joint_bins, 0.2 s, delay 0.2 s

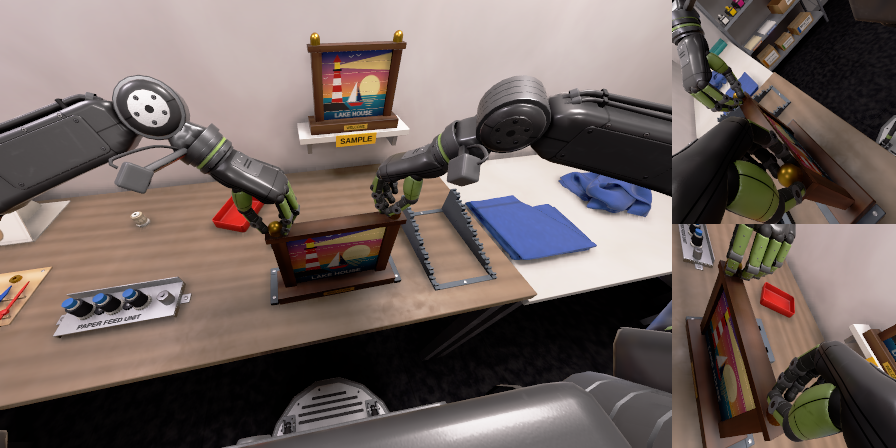R joints 116 65 -98 126 99 -60 15, 395 -165 249, 0 0 -100, 67 74 0, 0, tips 26 47 118, 22 59 125, 4 63 125, -12 57 121, -27 59 109. L joints 98 42 -81 107 121 -70 -36, 387 61 249, 1 -1 -100, 20 98 -1, 18, tips 22 -32 123, 23 -68 126, 2 -63 125, -13 -58 121, -28 -60 109. Torso joints 435. Base. Camera 101 -10 553, 66 -10 -74, -15 -99 0

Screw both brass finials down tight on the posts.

128 127 128 128 128 128 129 104 124 122 128 127 129 128 128 128 128 128 131 128 128 131 128 128 129 128 128 128 128 127 82 125 129 128 127 128 128 129 126 128 128 126 128 128 126 128 128 128 128 128
